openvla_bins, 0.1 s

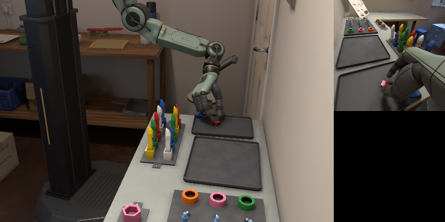R 180 15 1328, 32 95 2, -76 27 -59, 13, tips 19 34 148, 21 79 150, 8 53 89, -14 49 80. Base. Camera 617, 1 -91 -42

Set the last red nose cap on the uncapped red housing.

129 132 128 128 128 128 30 128 128 128 128 128 128 128 128 128 128 128 128 128 128 128
